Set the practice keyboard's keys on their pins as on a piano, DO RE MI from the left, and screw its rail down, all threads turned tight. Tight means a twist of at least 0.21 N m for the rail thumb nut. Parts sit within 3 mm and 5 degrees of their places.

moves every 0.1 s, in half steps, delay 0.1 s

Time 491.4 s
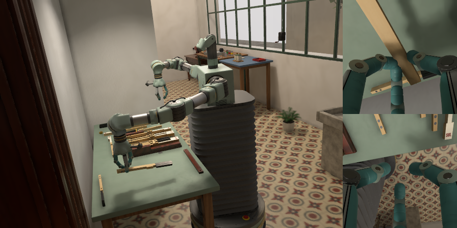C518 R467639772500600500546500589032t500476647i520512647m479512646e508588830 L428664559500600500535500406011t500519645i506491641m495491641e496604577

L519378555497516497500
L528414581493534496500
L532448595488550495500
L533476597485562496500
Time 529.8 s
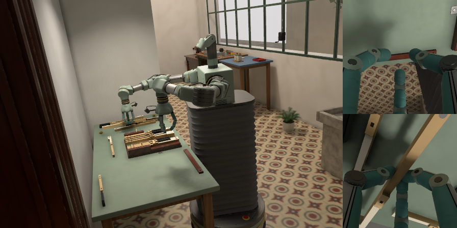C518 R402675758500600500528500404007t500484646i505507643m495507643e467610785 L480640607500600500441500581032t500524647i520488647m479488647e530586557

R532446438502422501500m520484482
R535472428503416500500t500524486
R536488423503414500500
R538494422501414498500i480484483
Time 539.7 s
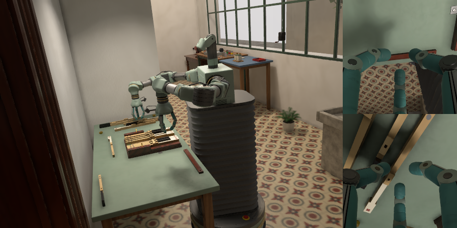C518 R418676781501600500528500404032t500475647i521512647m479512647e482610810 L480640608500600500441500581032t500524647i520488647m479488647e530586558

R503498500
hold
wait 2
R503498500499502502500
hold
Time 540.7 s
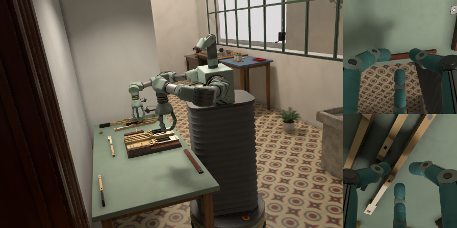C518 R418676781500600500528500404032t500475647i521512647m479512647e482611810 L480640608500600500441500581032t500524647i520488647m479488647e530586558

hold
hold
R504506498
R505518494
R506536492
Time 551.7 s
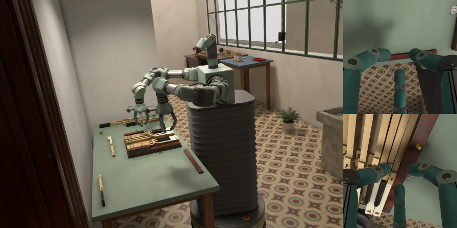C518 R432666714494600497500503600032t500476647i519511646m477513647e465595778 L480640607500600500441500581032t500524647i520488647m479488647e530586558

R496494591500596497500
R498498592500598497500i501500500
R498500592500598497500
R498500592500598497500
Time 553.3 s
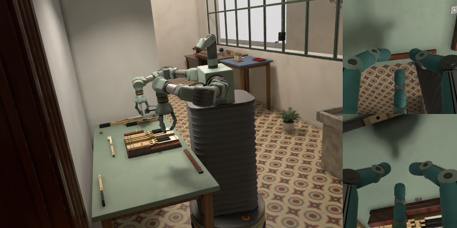C518 R428666774500600502581501441032t500476647i521512646m479512647e485602813 L480640607500600500441500581032t500524647i520488647m479488647e530586558

R497520590497596500500
R497534590499590502500
R498546577499574502500
R499548554502550501500
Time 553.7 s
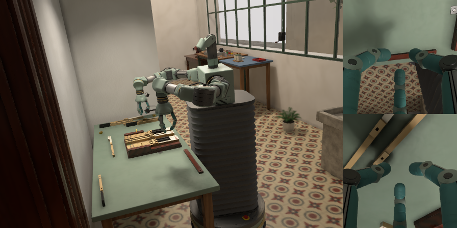C518 R427670788500600500540500408032t500476647i521512646m479512647e490605818 L480640608500600500441500581032t500524647i520488647m479488647e530586558

R502542528500526500500
hold
hold
hold
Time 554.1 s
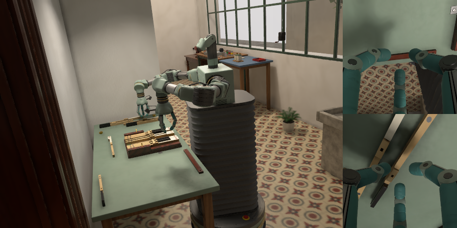C518 R427676794500600500524500403032t500476647i521512646m479512647e492609820 L480640608500600500441500581032t500524647i520488647m479488647e530586558

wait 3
R501498498
hold
hold
R501506496
R502518491
R502536488500502500500
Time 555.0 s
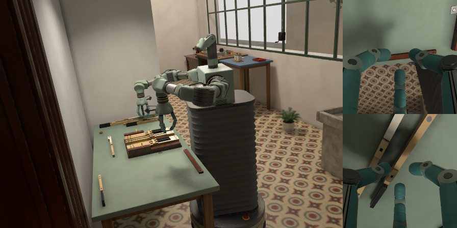C518 R427677793500600500524500403032t500476647i521512646m479512647e492610820 L480640608500600500441500581032t500524647i520488647m479488647e530586558

R502548488
R502556491
R501554496
R501544498
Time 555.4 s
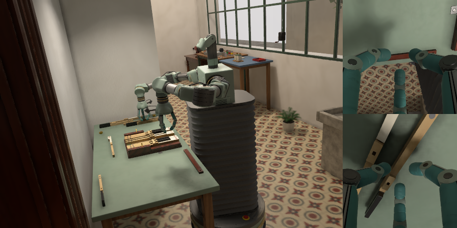C518 R427686791500600500523500403032t500476647i521512646m479512647e491615818 L480640608500600500441500581032t500524647i520488647m479488647e530586558

R501530498
R501516498
hold
hold
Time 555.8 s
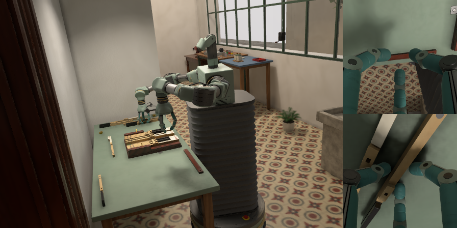C518 R427690791500600500523500403032t500476647i521512646m479512647e491617817 L480640608500600500441500581032t500524647i520488647m479488647e530586558

Rt500504500i497498500m504498500
Rt500511500i490494500m510494500
Rt500507497i491495496m509495496
Rt500502500i498499500m502499500
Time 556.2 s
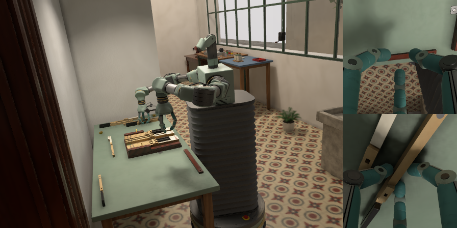C518 R427691791500600500523500403020t500482647i516509647m484509647e491617817 L480640608500600500441500581032t500524647i520488647m479488647e530586558

Rt500501500i498498500m501499500
Rt500513495i489492495m512492494
Rt500523487i474484482m526484481
Rt500529482i469481474m532481474
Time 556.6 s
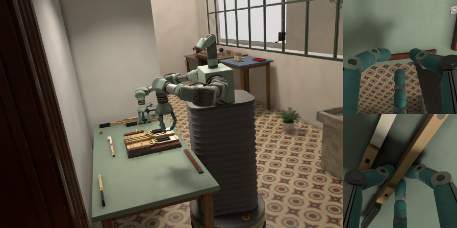C518 R427691791500600500523500403011t500484646i510507645m490507645e491617817 L480640608500600500441500581032t500524647i520488647m479488647e530586558

R503494500t500527483i478483480m522483480
R503478500t500525485i479484481m521483481
R503458500t500524486i479484482m520484483
R502442501i480485482
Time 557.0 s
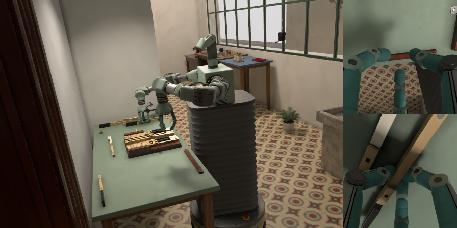C518 R427689791500600500524500403006t500485646i506507643m495507642e491617818 L480640608500600500441500581032t500524647i520488647m479488647e530586558

R502440501t500523487i480485483m519484484
R503454500i481485484m519485484
R503474500
Rt500522487m518485484
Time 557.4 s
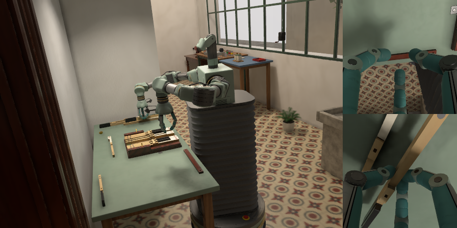C518 R427681791500600500523500403006t500485646i506507643m495507643e492612819 L480640608500600500441500581032t500524647i520488647m479488647e530586558

Rm518485485
Rt500522488i482486485
hold
R503484500
R503460500
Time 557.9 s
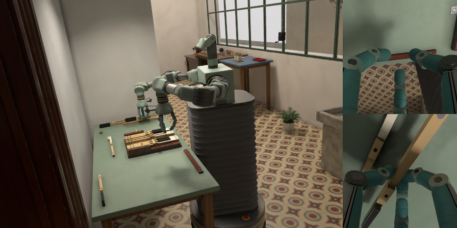C518 R427681791500600500523500403006t500485646i506507643m495507643e492612819 L480640608500600500441500581032t500524647i520488647m479488647e530586558

R503432490502486501500t500521488m517486486
R505410473502464501500
R506414450503442500500i483486486
R509434431501426498500
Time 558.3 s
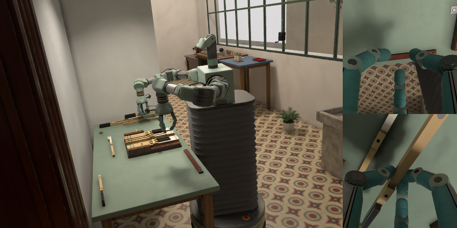C518 R427671789500600500533500406006t500485646i506507643m495507643e492608819 L480640608500600500441500581032t500524647i520488647m479488647e530586558

R507462417501420498500
R510482411501416498500
R509492408502416501500
R511496410502414501500
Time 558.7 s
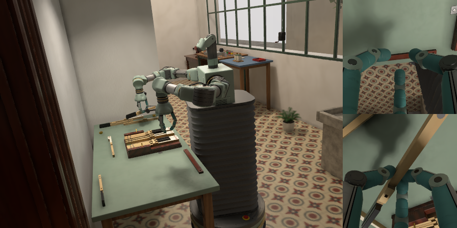C518 R428664774500600501575501434006t500485646i506507643m495507643e486602815 L480640607500600500441500581032t500524647i520488647m479488647e530586558

R511496410502414501500
R511496410502416501500
R511496410502416501500
R511498410502416501500
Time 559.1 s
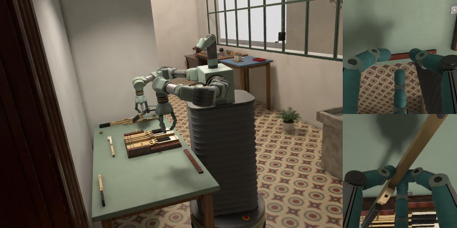C518 R430664760498600502597502476006t500485646i506507643m495507643e481601808 L480640607500600500441500581032t500524647i520488647m479488647e530586558

R510498411502414501500
R510498411500416500500
R510496411499416502500
R511496410499416502500
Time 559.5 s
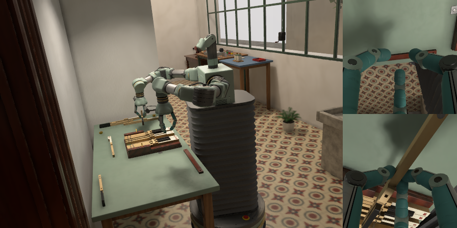C518 R431664747497600502598502518006t500485646i506507643m495507643e476600803 L480640607500600500441500581032t500524647i520488647m479488647e530586558

R511496410500414503500
R511496410500414503500
R510496411500416503500
R511498413499416502500
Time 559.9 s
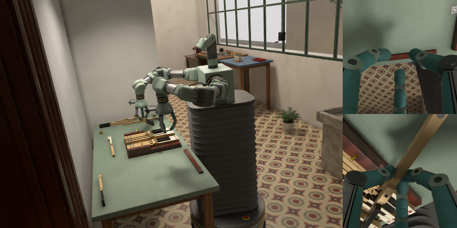C518 R432664732496600500578503562006t500485646i506507643m495507643e471598794 L480640607500600500441500581032t500524647i520488647m479488647e530586558

R510498411499416502500
R510498411499416502500
R510496411497416503500
R511496413499414502500
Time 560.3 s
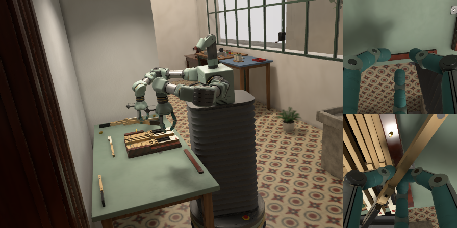C518 R434664717495600498541504591006t500485646i506507643m495507643e466596783 L480640607500600500441500581032t500524647i520488647m479488647e530586558

R511498410497414503500
R511502404499416502500
R511516404499428502500
R509540416499448502500
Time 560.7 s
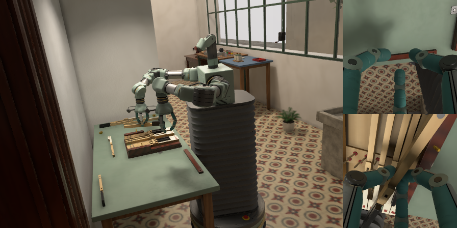C518 R435665702496600495495505600006t500485646i506507643m495507643e463595772 L480640607500600500441500581032t500524647i520488647m479488647e530586558

R508554441499470502500
R505554470
R503538490
hold
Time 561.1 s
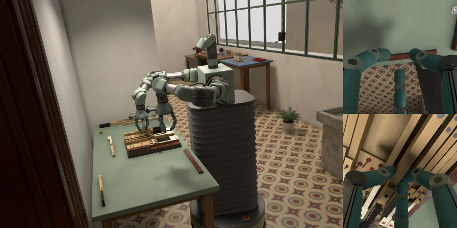C518 R436673692497600494477505597006t500485646i506507643m495507643e461599761 L480640607500600500441500581032t500524647i520488647m479488647e530586558

hold
hold
hold
hold
hold
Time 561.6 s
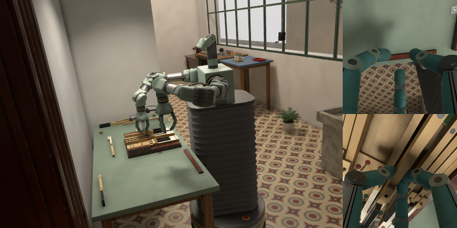C518 R436675691497600494477505597006t500485646i506507643m495507643e461601760 L480640607500600500441500581032t500524647i520488647m479488647e530586558

R502496504
hold
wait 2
R502498504498498499500
R502500504
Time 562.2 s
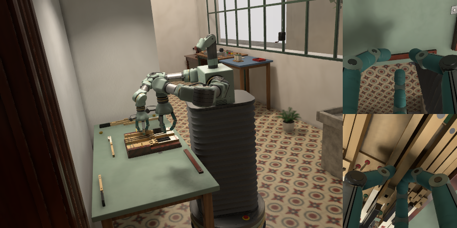C518 R436675692497600494477505597006t500485646i506507643m495507643e461601761 L480640607500600500441500581032t500524647i520488647m479488647e530586558

R502502504
R503506503
R503508503
R503510503
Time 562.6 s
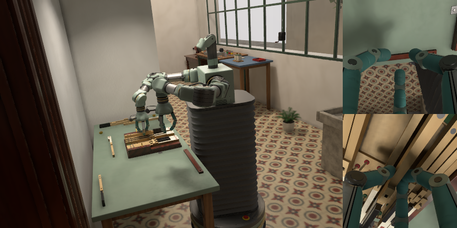C518 R436675692497600493476506597006t500485646i506507643m495507643e461601761 L480640607500600500441500581032t500524647i520488647m479488647e530586558

R502510501500500503500
R502510501
R503512503499500504500
R503512503499500504500
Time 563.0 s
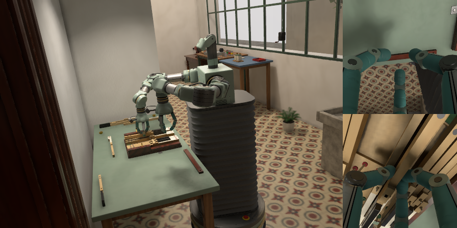C518 R436677692496600494476505597006t500485646i506507643m495507643e461603761 L480640607500600500441500581032t500524647i520488647m479488647e530586558

R503512503499500504500
R503512503
hold
R503504503499500502500
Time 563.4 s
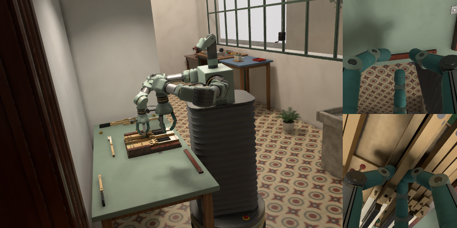C518 R436680692494600493476505597006t500485646i506507643m495507643e461604761 L480640607500600500441500581032t500524647i520488647m479488647e530586558

hold
hold
hold
Rt500511495i491493494m509492494
Rt500500501i499500500m501500500
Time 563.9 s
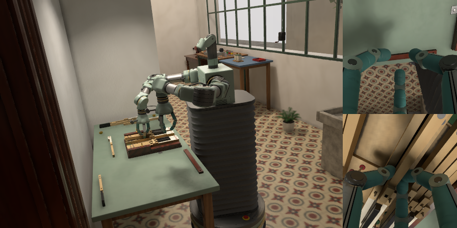C518 R436680692494600493476506597006t500485646i506507643m495507643e461605762 L480640607500600500441500581032t500524647i520488647m479488647e530586558

Rt500498500i501501500m499501500
R502500501t500497500i502501500m498501500
Rt500496499i503501499m497501499
hold
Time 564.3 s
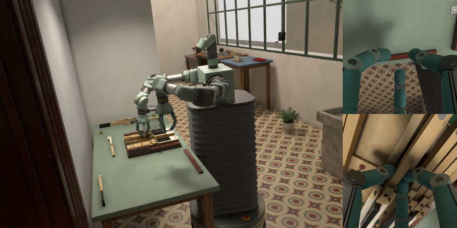C518 R436680692494600493476506597011t500483646i507509644m493509644e461605762 L480640607500600500441500581032t500524647i520488647m479488647e530586558

Rt500496500i502501500
hold
Rt500497501i501500500
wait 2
R503476503t500494502i507502502m493502502
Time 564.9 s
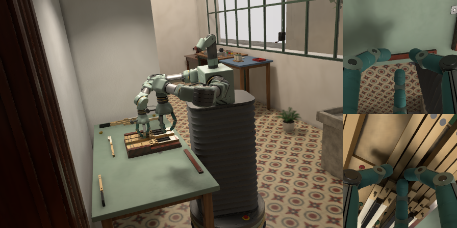C518 R436680692494600493476506597016t500480645i510510643m491510643e461605762 L480640607500600500441500581032t500524647i520488647m479488647e530586558

R503450505t500493502i508502503m491502503
R498420524t500496501i508502503m491502503
R491408550t500501500i505501502m494501502
R483424588501500498500i503501501m496501502
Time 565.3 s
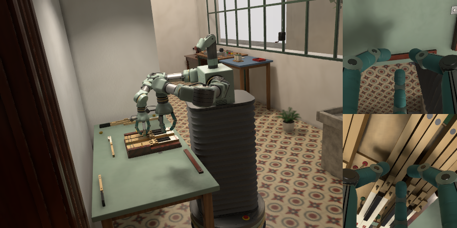C518 R436673693494600493476505597029t500474647i518512646m483511646e461598765 L480640607500600500441500581032t500524647i520488647m479488647e530586558

R480450617503500497500m497500501e523470590
R476478637503502497500i502500500e526492596
R475492644503502497500m499500500
R474498645503502497500
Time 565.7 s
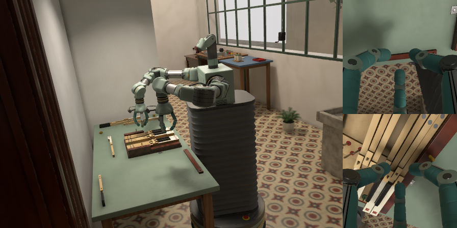C518 R433665709495600494476505597031t500476647i520512647m480512647e464594776 L480640607500600500441500581032t500524647i520488647m479488647e530586558

R475498644504500498500
R475500644504500498500
R475500644504500498500
R474500645503502497500
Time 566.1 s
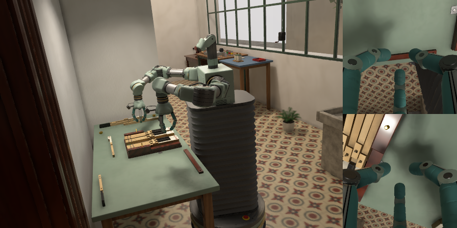C518 R428665732496600495476504597032t500476647i521512647m479512647e470594792 L480640607500600500441500581032t500524647i520488647m479488647e530586557

R474500645503502497500
R474500645503502497500
R473500643504502498500
R473500643
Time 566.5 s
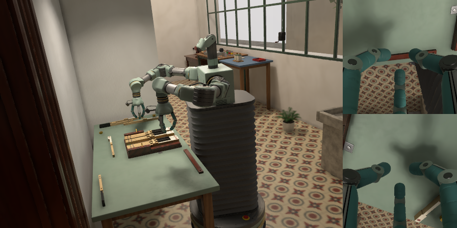C518 R423665755498600496477503597032t500476647i521512647m479512647e477593803 L480640607500600500441500581032t500524647i520488647m479488647e530586557

R473500643504500498500
R475504644504500498500
R475512641504500498500
R477528632
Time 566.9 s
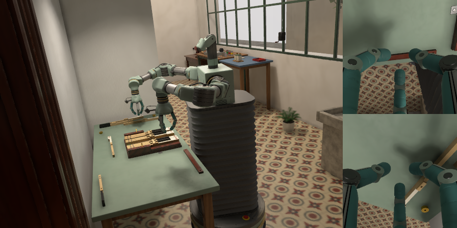C518 R418666779499600498478501597032t500476647i521512647m479512647e482594810 L480640607500600500441500581032t500524647i520488647m479488647e530586558

R480546617503502497500
R487552581
R492548546503500500500
R499532517
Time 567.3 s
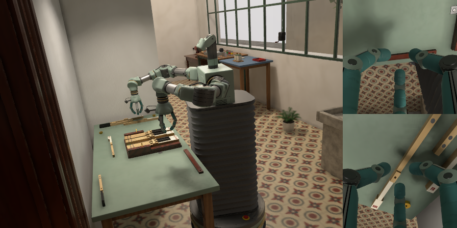C518 R415672799500600499479501598032t500476647i521512647m479512647e483598811 L480640608500600500441500581032t500524647i520488647m479488647e530586558

hold
hold
hold
hold
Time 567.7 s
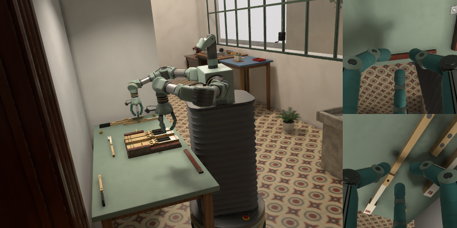C518 R414677801500600500478500598032t500476647i521512647m479512647e482600810 L480640608500600500441500581032t500524647i520488647m479488647e530586558

hold
hold
R503496497
hold
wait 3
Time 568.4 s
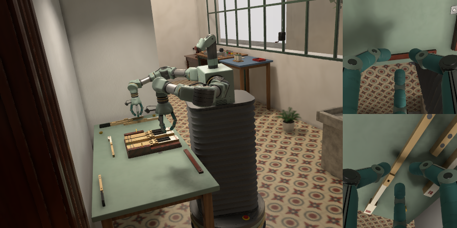C518 R414676801500600500478500598032t500476647i521512647m479512647e482600810 L480640608500600500441500581032t500524647i520488647m479488647e530586558

R503508503
R502520504
R502536507
R501548508
R504556508
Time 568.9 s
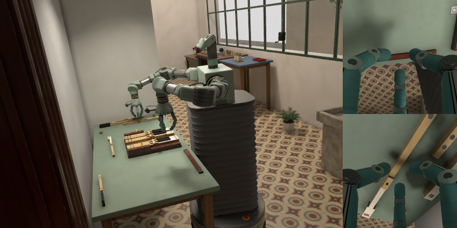C518 R414680801500600500478500598032t500476647i521512647m479512647e482602810 L480640608500600500441500581032t500524647i520488647m479488647e530586558

R502556504
R503544503
R503530500
R503516500
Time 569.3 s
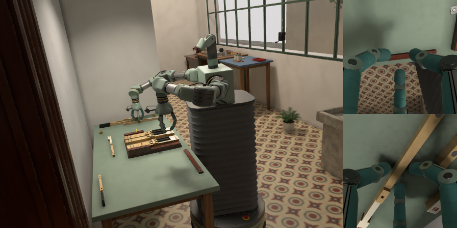C518 R414689802500600500478500598032t500476647i521512647m479512647e481607808 L480640608500600500441500581032t500524647i520488647m479488647e530586558

hold
hold
Rt500505500i496498500m504498500
Rt500511500i490494500m510495500
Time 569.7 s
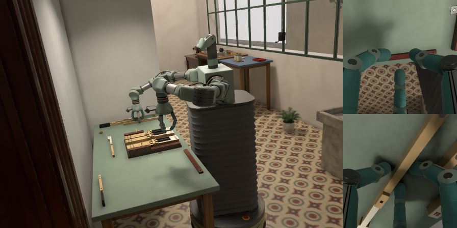C518 R414691802500600500478500598032t500476647i521512647m479512647e481609808 L480640608500600500441500581032t500524647i520488647m479488647e530586558

Rt500508497i491495496m510495496
Rt500503500i498499500m503499500
Rt500503499i498498499m502498499
Rt500514495i487491494m512491494
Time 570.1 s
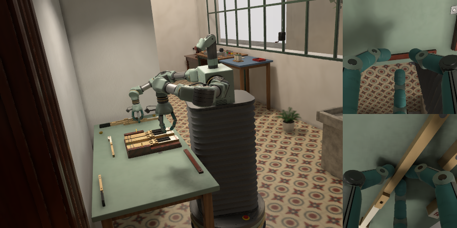C518 R414691802500600500478500598017t500482647i514509646m487509646e481609808 L480640608500600500441500581032t500524647i520488647m479488647e530586558

Rt500524487i474484482m525484482
Rt500528482i470481475m530481475
R503492500t500526483i481483483m520483482
R503476500t500524486i481485484m520484483
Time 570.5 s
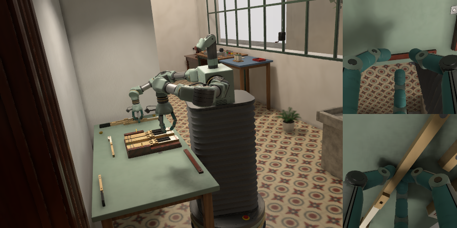C518 R414691802500600500478500598006t500485646i505507643m495507643e481609808 L480640608500600500441500581032t500524647i520488647m479488647e530586558

R503458500t500522487i482485485m518485485
R503442500t500521488i483486486m518485486
R504440498i484486487m517486487
R503454497t500520489
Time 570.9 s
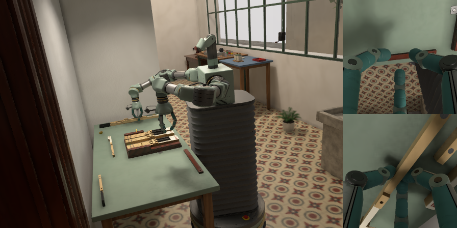C518 R414685802500600500478500598006t500485646i505508643m495508643e482606809 L480640608500600500441500581032t500524647i520488647m479488647e530586558

R503474500i485487488m516486487
hold
Rt500519490m515487488
R503496500i486487489
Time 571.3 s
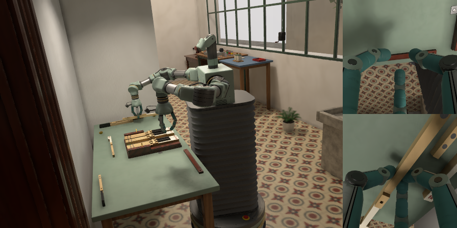C518 R414681802500600500478500598006t500485646i506508643m495508643e482603810 L480640607500600500441500581032t500524647i520488647m479488647e530586558

hold
R503482500i486488489m514487489
R503460500t500518490m514488489
R504432485i487488490
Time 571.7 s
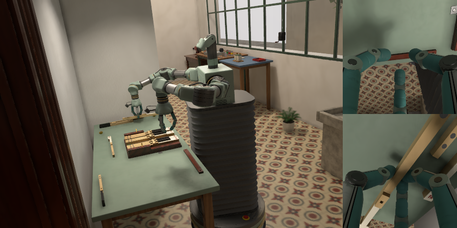C518 R414680802500600500478500598006t500485646i506508643m494508643e482603810 L480640608500600500441500581032t500524647i520488647m479488647e530586558

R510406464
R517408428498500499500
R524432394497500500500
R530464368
